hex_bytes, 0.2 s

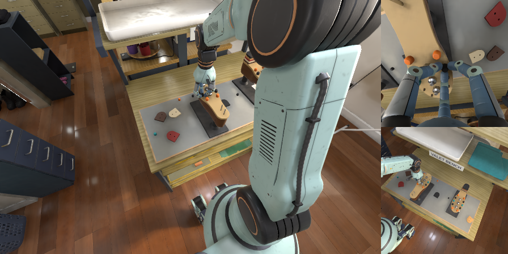R 59 474 496, 1 100 0, -95 1 32, 13, tips 0 -13 147, 14 8 146, -12 7 147. Base. Camera 661, 0 84 54, 100 0 0

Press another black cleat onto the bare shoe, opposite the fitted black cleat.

80E8057E6800800800DC28007CA8048338168027D48197FF800800800
